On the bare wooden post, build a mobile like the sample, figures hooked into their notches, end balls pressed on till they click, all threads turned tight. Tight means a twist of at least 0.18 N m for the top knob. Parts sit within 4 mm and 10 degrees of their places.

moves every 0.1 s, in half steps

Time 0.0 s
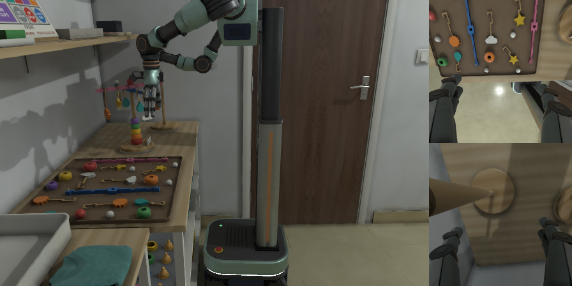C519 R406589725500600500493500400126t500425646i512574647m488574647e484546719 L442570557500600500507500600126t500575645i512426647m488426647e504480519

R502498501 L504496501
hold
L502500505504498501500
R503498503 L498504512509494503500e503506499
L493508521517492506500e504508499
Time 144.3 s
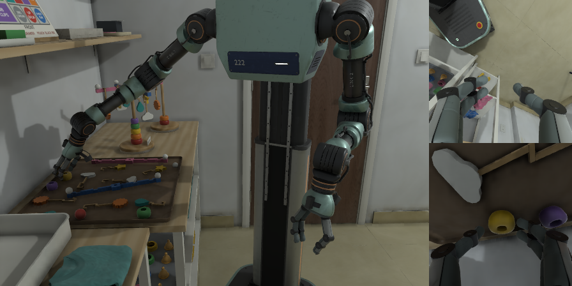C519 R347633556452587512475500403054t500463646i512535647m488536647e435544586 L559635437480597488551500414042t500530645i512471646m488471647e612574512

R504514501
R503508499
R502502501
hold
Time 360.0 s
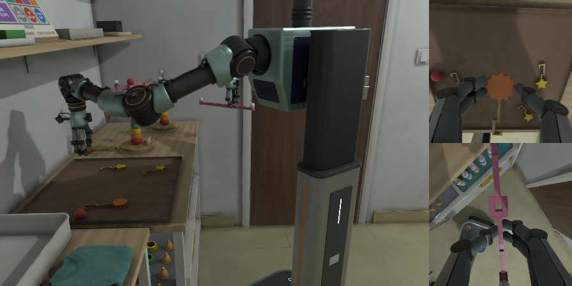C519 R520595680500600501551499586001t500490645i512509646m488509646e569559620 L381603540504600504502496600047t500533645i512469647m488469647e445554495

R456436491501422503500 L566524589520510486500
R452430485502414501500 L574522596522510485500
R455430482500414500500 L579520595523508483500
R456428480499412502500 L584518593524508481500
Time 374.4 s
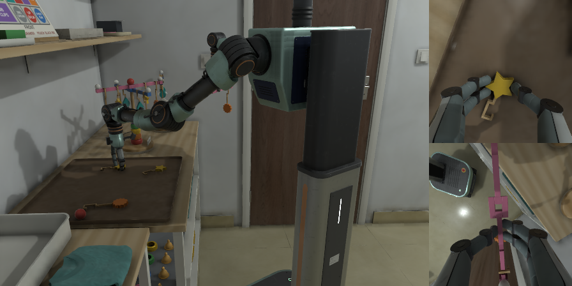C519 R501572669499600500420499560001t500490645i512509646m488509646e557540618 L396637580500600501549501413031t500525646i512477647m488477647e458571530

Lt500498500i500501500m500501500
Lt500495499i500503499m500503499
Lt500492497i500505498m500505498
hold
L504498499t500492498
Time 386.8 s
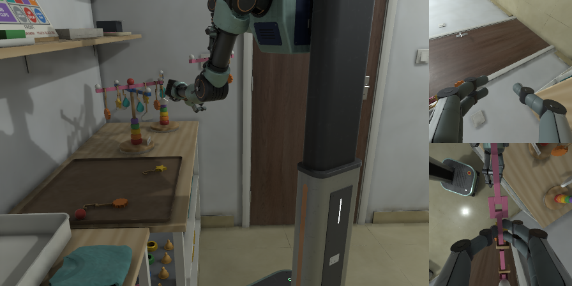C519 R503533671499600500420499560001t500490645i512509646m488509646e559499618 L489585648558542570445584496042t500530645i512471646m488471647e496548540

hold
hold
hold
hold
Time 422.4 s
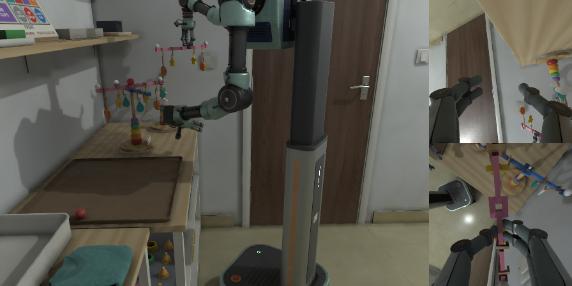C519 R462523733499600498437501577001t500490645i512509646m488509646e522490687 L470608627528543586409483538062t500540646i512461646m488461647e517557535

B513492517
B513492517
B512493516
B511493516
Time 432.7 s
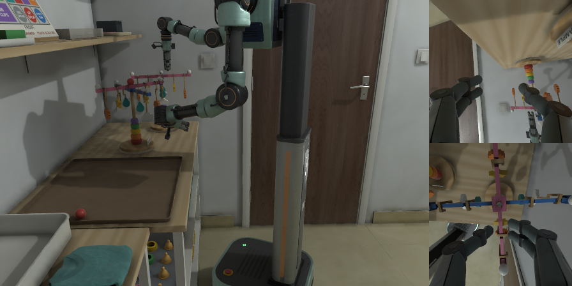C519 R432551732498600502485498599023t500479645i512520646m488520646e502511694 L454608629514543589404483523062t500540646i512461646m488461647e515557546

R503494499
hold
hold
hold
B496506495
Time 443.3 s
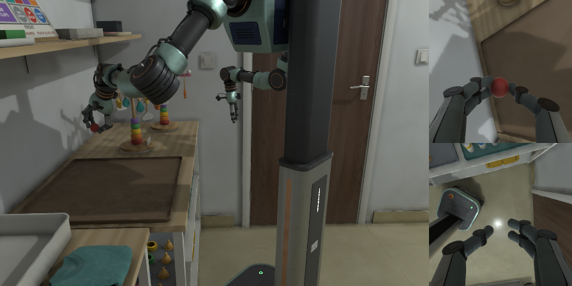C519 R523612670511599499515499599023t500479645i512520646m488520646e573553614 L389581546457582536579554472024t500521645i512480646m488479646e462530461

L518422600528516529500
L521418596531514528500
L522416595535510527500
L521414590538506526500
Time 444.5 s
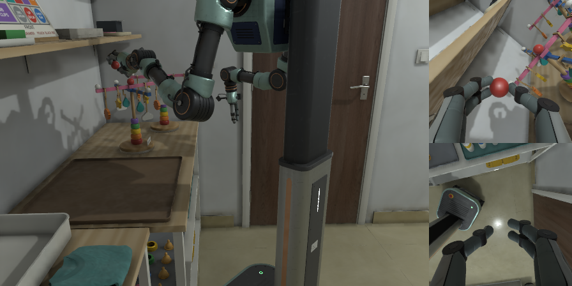C519 R523613670511599499515499599023t500479645i512520646m488520646e573553614 L399533596436514576549584525024t500521645i512480646m488479646e483554493

hold
hold
hold
hold
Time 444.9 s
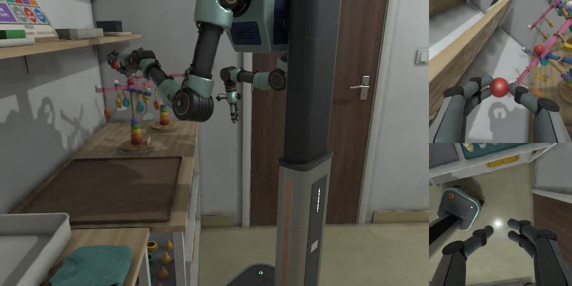C519 R523613670511599499515499599023t500479645i512520646m488520646e573553614 L399534595436514576549584525024t500521645i512480646m488479646e483554493

hold
R501500503 L503500499
hold
hold
hold
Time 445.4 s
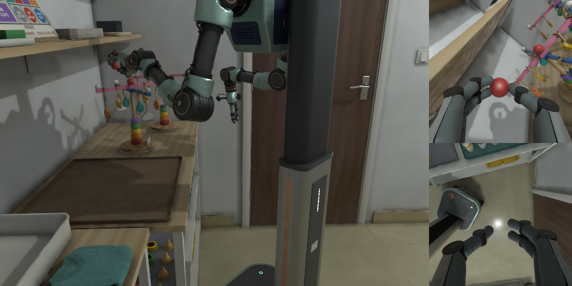C519 R523613670511599499515499599023t500479645i512520646m488520646e573553614 L399534595436515576549584525024t500521645i512480646m488479646e483554493

B502498499
B508493495
B518486489
B528478482
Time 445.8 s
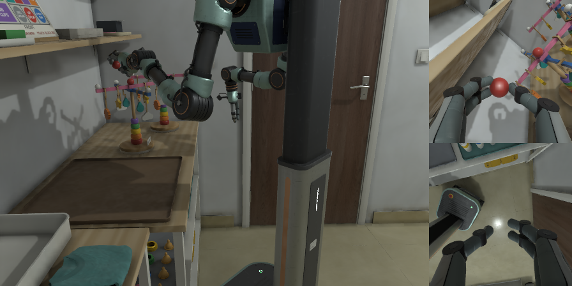C519 R525612674511599500516499599023t500479645i512520646m488520646e573553618 L400534600438514577549583525024t500521645i512480646m488479646e482554499

B535472477
B542465472
B546462470
B549459468
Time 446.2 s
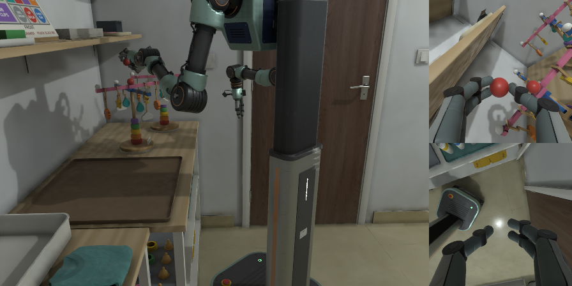C519 R533613699511599498524499597023t500479645i512520646m488520646e577553639 L402534636444515581551583520024t500521645i512480646m488479646e477554527

B552457466
B551458466
B548461468
B544463470
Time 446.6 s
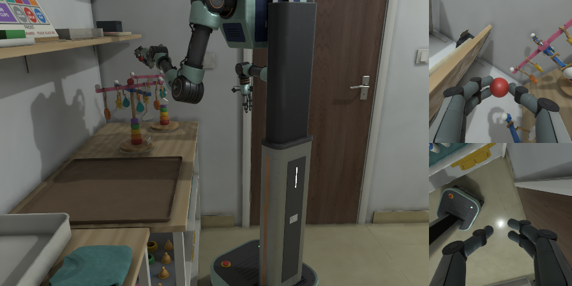C519 R547613729511599497534499594023t500479645i512520646m488520646e585553664 L411534679452515587553584515024t500521645i512480646m488479646e474554562

B538468474
B533473478
B525480484
B515488490
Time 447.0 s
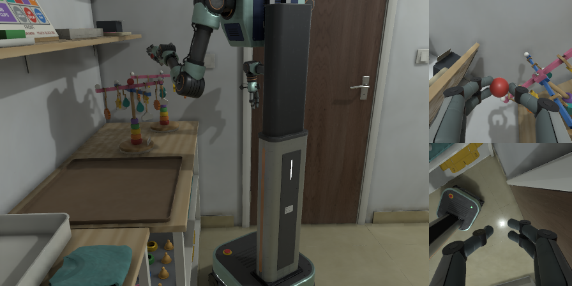C519 R558613748510599496540500592023t500479645i512520646m488520646e592553680 L419534708458515589553584512024t500521645i512480646m488479646e474554586

L497498490 B506495495
hold
hold
R499496496500500500500
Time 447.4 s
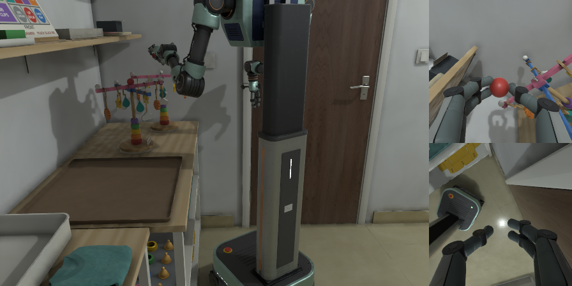C519 R559613749510599496541499591023t500479645i512520646m488520646e593553681 L420534709459514590554584511024t500521645i512480646m488479646e474554588

hold
hold
hold
hold
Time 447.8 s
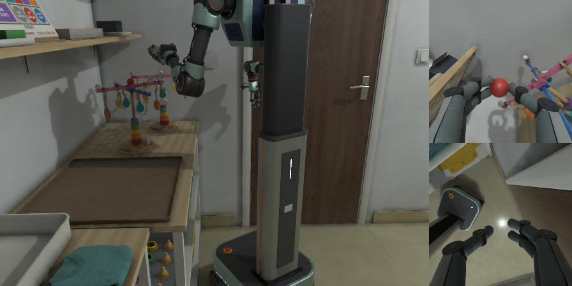C519 R559613749510599496541500591023t500479645i512520646m488520646e592553682 L420534710459515590554584511024t500521645i512480646m488479646e474554589

hold
hold
L498498506500496489500
L495502521496492475500
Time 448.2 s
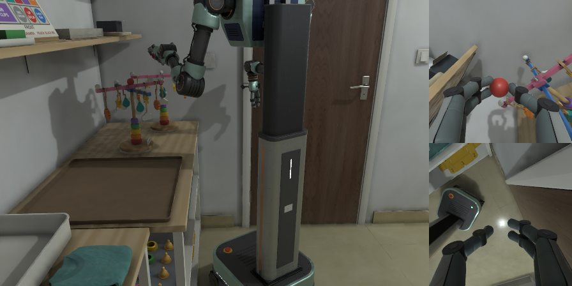C519 R559613749510599496541500591023t500479645i512520646m488520646e592553682 L420534710458516589556582512024t500521645i512480646m488479646e474554590

L489506538493484453500
L485510550491476435500
L486512552488466426500
L489516549484460424500
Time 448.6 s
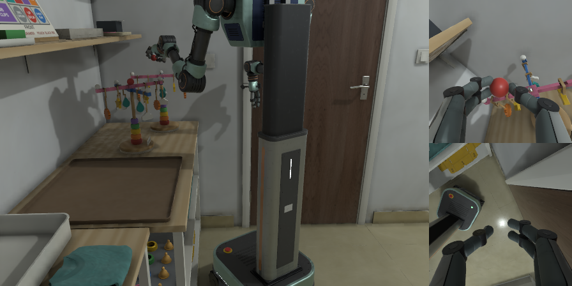C519 R559613749510599496541500591023t500479645i512520646m488520646e592553682 L416537720456540580583552520024t500521645i512480646m488479646e475553612

L496516541482454426500
L500514536481448428500
L505512529479444433500
L508508526477440439500
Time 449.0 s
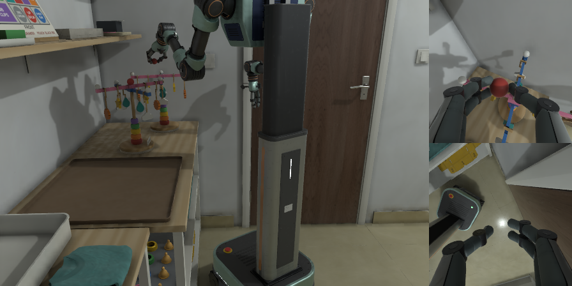C519 R559613749510599496541500591023t500479645i512520646m488520646e592553682 L416542728460572557587510548024t500521645i512480646m488479646e473542637

L512502521477434445500
L514500515477428450500
L516498510478426454500
L514496503478426459500
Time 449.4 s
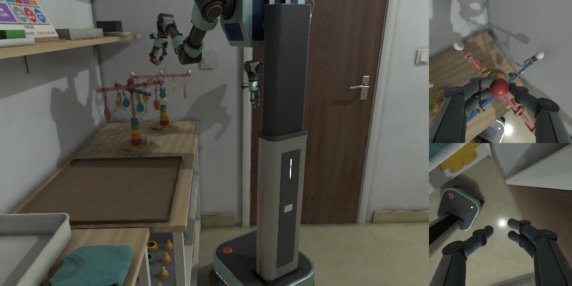C519 R559613749510599496541500591023t500479645i512520646m488520646e593553682 L419543732471592525552493585024t500521645i512480646m488479646e469525655

L511498500482422462500
L508504496485422465500
L506510494490428467500
L505512493493438472500
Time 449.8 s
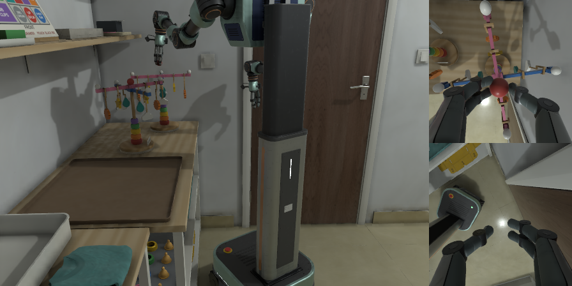C519 R559613749510599496541500591023t500479645i512520646m488520646e593553682 L421544731490599503498497600024t500521645i512480646m488479646e463509662

L505512493497458480500
L504506495500480489500
L503502497501492496500
hold
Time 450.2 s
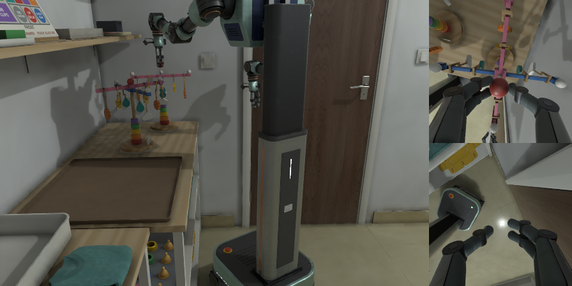C519 R559613749510599496541500591023t500479645i512520646m488520646e593553682 L422546731500600500477500597024t500521645i512480646m488479646e460504663

L501498496
hold
hold
L501498496
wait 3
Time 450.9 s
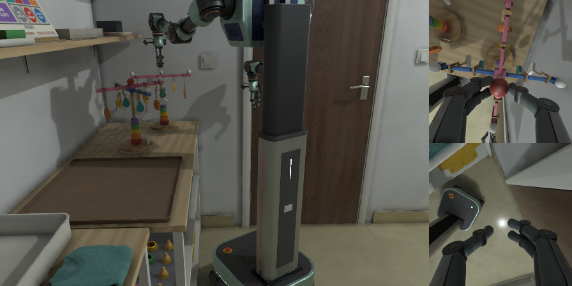C519 R559613749510599496541500591023t500479645i512520646m488520646e593553682 L422546731500600500478500597024t500521645i512480646m488479646e460505662

L502504494
L500512494
L499520496
L501524496500502500500
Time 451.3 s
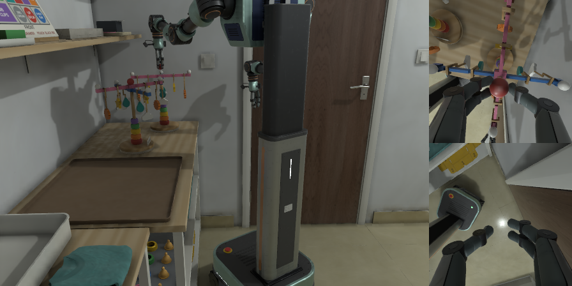C519 R559613749510599496541500591023t500479645i512520646m488520646e593553682 L421549731500600500478500597024t500521645i512480646m488479646e460506662

L501520496
L501514496
L501508496
L501506496
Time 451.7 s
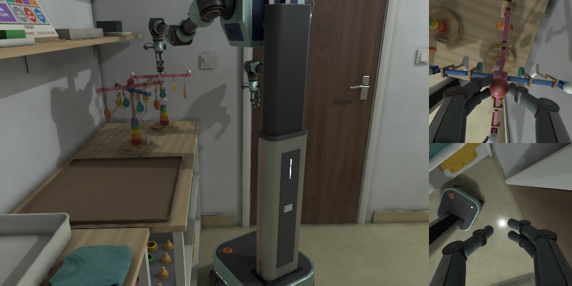C519 R559613749510599496541500591023t500479645i512520646m488520646e593553682 L421553731500600500478500598024t500521645i512480646m488479646e460507662

L501504496t500490497m500512496
L501502496
hold
hold
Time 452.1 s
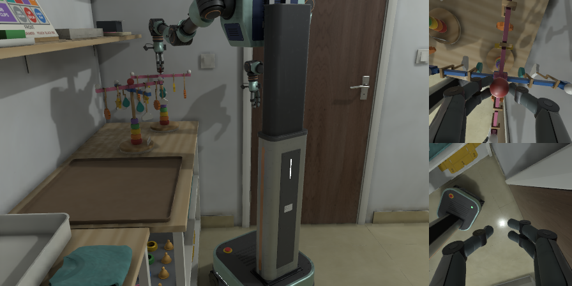C519 R559613749510599496541500591023t500479645i512520646m488520646e593553682 L421553731500600500478500598024t500521645i512480646m488479646e460507662

L501496496
L501492496
L503484497
L503476497
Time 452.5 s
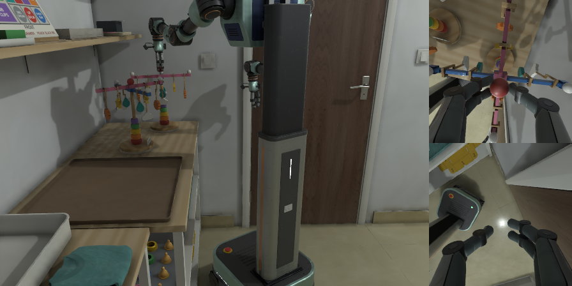C519 R559613749510599496541500591023t500479645i512520646m488520646e593553682 L421552731500600500478500598024t500521645i512480646m488479646e460507662

L503472497
L501474498501498498500
L501480498
L501488496
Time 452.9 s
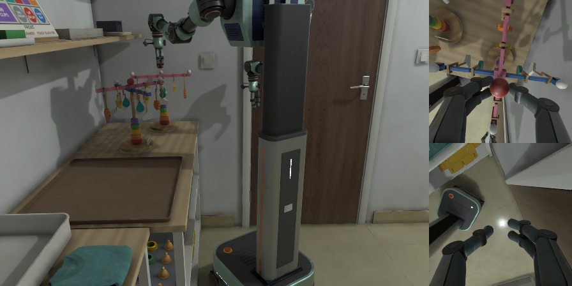C519 R559613749510599496541500591023t500479645i512520646m488520646e593553682 L421547731501600500478500597024t500521645i512480646m488479646e459505662

hold
hold
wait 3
L501504496
L501512496499502502500
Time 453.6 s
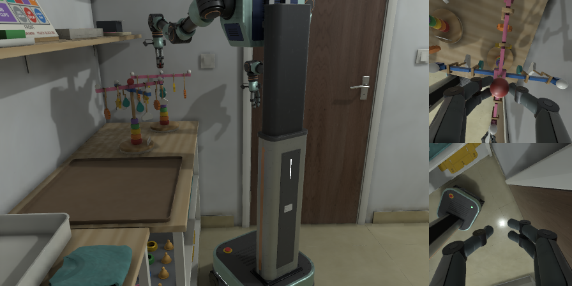C519 R559613749510599496541500591023t500479645i512520646m488520646e593553682 L421548731501600500478500597024t500521645i512480646m488479646e459505662

L504518495
L504522495
L502518494
L501512496
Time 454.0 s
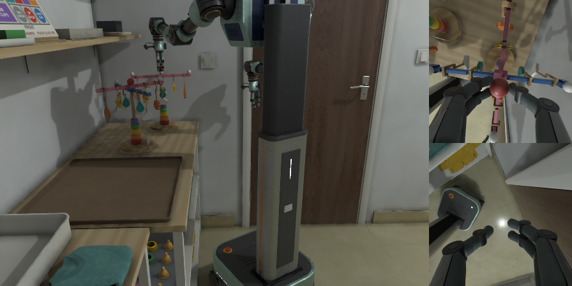C519 R559613749510599496541500591023t500479645i512520646m488520646e593553682 L422552731500600500478500598024t500521645i512480646m488479646e460507662

L501508496
L501506496
hold
L501500496
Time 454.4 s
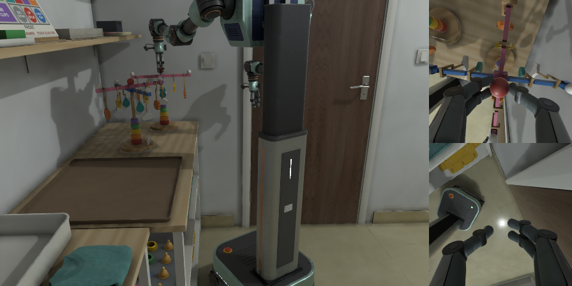C519 R559613749510599496541500591023t500479645i512520646m488520646e593553682 L422554731500600500478500598024t500521645i512480646m488479646e460507662

L501500496
hold
hold
hold
L501502496
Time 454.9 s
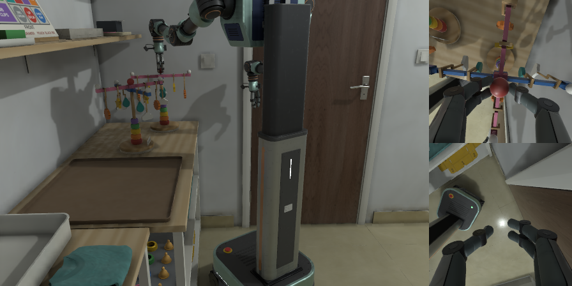C519 R559613749510599496541500591023t500479645i512520646m488520646e593553682 L422554731500600500478500598024t500521645i512480646m488479646e460507662

L501506496
L501506496
L501500496500504500500
L501500496500526500500
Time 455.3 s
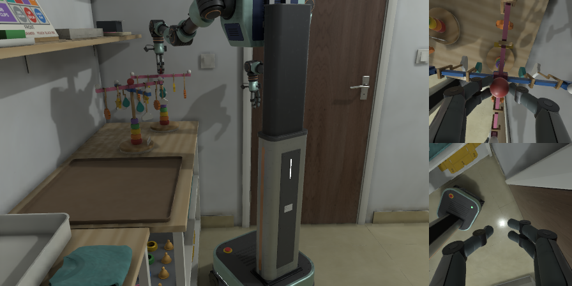C519 R559613749510599496541500591023t500479645i512520646m488520646e593553682 L422555731500600500482500598024t500521645i512481646m488479646e460507662

L501500496500554500500
L501500496501582498500
L501500496501598498500
L503500497500606500500t500488496m500510497
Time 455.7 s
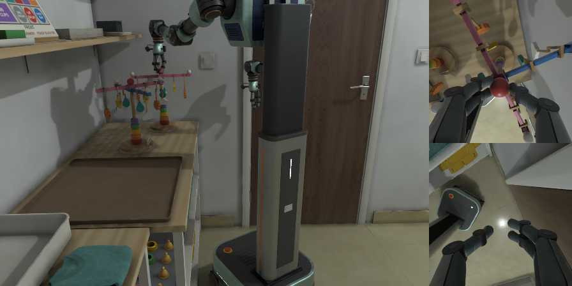C519 R559613749510599496541500591023t500479645i512520646m488520646e593553682 L422555731501600500533500594024t500521645i512481646m488479646e460507662

L503500497500608500500
L503500497500612500500
L501500496500612500500
L502500494500610500500
